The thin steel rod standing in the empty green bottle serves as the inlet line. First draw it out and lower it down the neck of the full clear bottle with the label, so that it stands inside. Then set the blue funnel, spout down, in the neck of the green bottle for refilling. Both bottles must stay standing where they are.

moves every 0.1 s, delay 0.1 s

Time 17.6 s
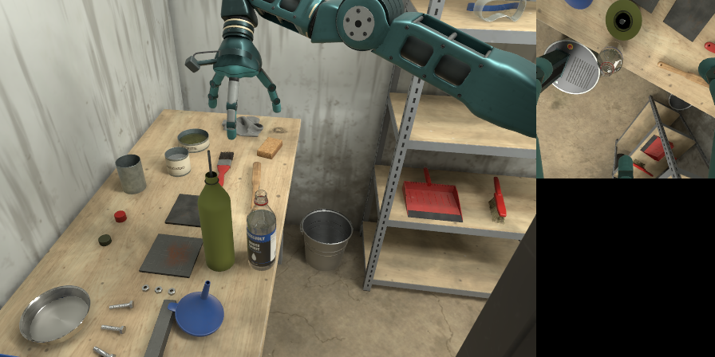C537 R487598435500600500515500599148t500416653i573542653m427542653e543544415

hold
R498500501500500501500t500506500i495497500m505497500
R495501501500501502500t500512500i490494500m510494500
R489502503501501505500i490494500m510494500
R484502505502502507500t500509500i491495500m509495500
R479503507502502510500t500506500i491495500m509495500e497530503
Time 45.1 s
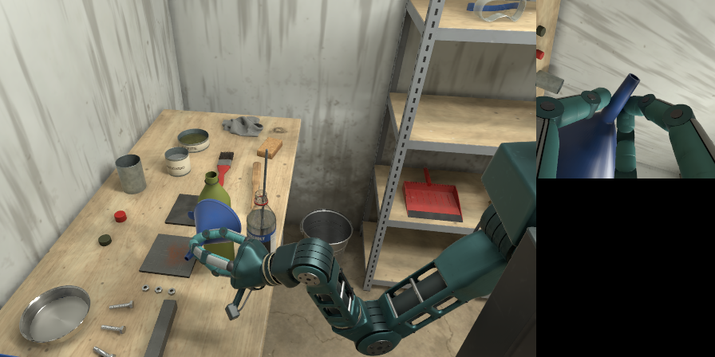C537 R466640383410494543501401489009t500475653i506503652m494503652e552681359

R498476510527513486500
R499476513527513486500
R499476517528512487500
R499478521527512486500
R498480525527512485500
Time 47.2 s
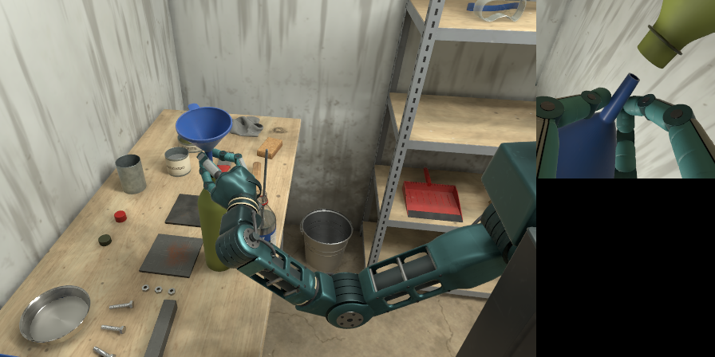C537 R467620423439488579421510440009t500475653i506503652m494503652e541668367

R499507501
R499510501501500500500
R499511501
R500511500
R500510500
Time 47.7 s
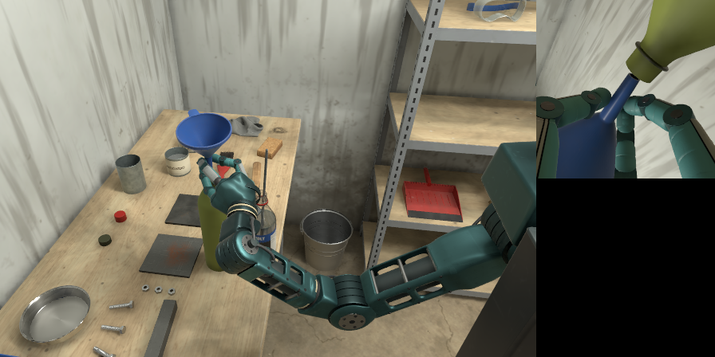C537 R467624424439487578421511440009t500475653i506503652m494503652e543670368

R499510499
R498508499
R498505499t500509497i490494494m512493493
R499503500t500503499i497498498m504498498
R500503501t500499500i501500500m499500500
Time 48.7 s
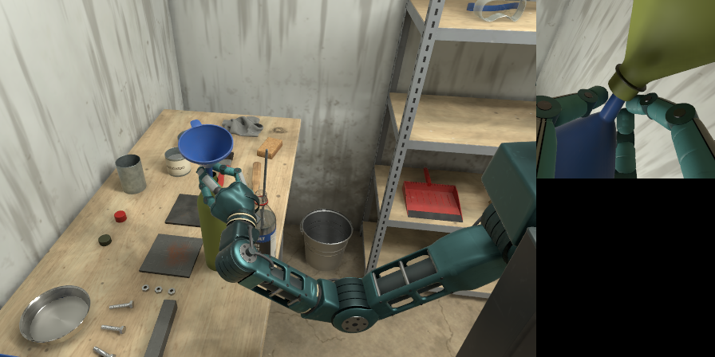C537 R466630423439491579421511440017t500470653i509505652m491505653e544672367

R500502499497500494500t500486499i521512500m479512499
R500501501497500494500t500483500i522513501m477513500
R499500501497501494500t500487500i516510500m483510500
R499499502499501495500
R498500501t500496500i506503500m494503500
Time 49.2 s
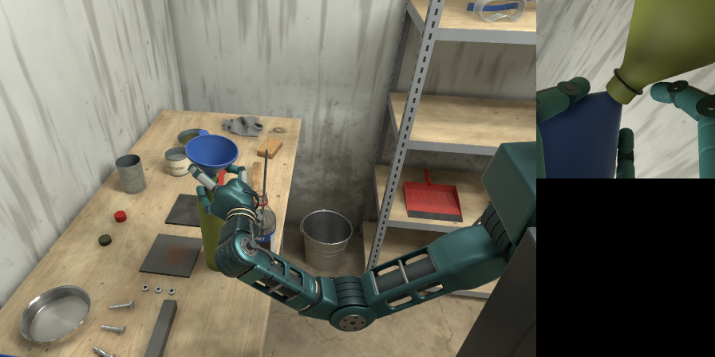C537 R466631423439501579422517440070t500450653i534520652m466520652e542670367

R499501501t500492500i508505500m492505500
R499502499500500501500t500491500i508505500m492505500
R500502498t500493500
R501502497t500498500
R502502497501500500500t500502500
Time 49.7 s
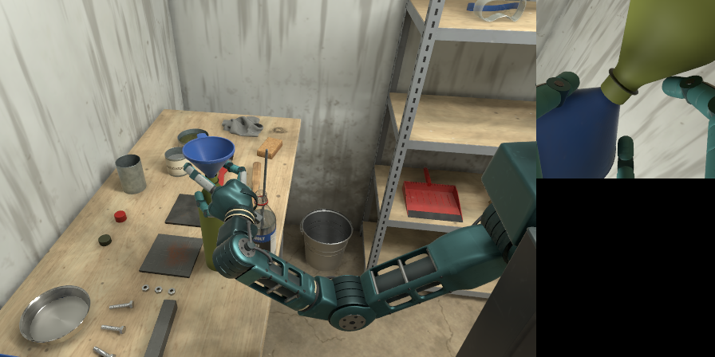C537 R465632423439501579422517440089t500441653i543525652m457525652e542670367

R503502496t500504500
R504502493502500501500t500505500
R506502491502500502500t500505500
R508502489t500504500
R509500488t500503500
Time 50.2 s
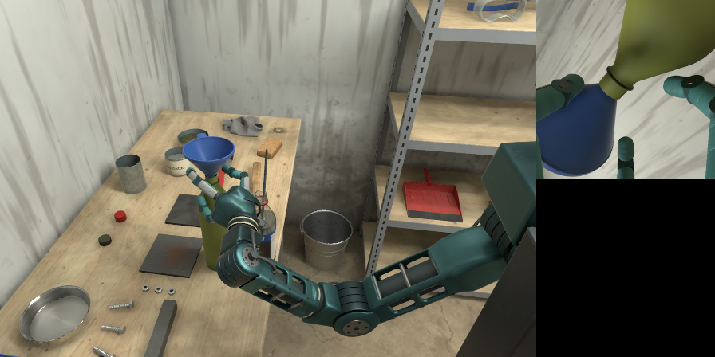C537 R468633419439498579422517440085t500447653i543525652m457525652e545673365

R511500485t500502500
R514500482
R517500478
R519500476
R518500476
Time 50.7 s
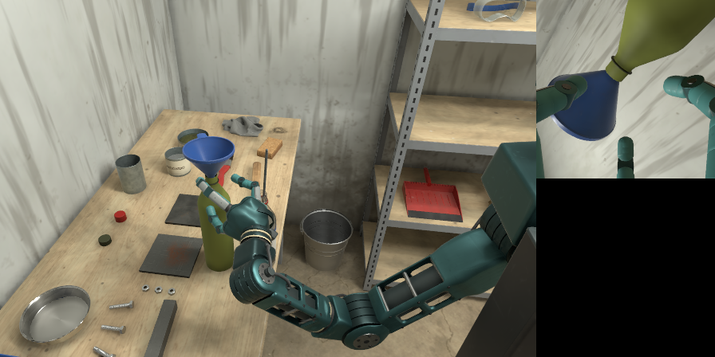C537 R476633409439498579422517440084t500449653i543525652m457525652e549677359

R517500479
R512499485
R508500490
R504500495
hold
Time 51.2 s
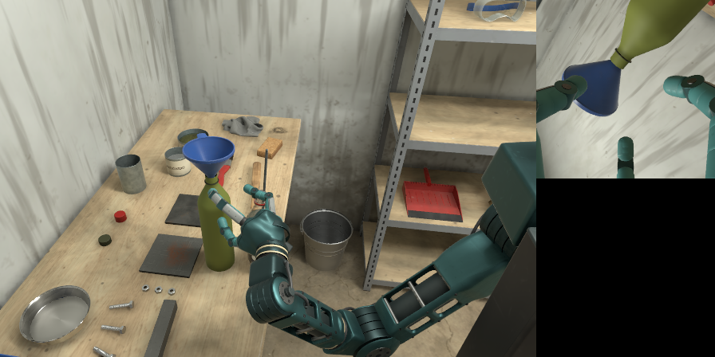C537 R481633402439498579422517440084t500449653i543525652m457525652e552680355

hold
hold
hold
hold
hold
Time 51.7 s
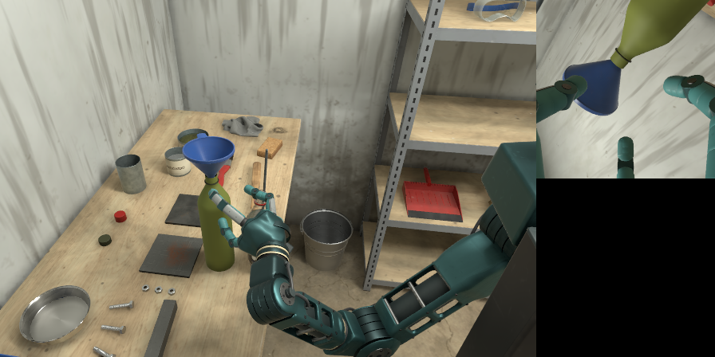C537 R481633402439498579422517440084t500449653i543525652m457525652e552680355

hold
hold
hold
hold
hold
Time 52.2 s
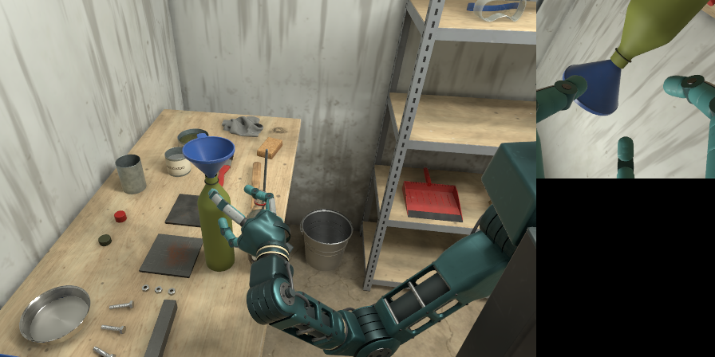C537 R481633402439498579422517440084t500449653i543525652m457525652e552680355

done
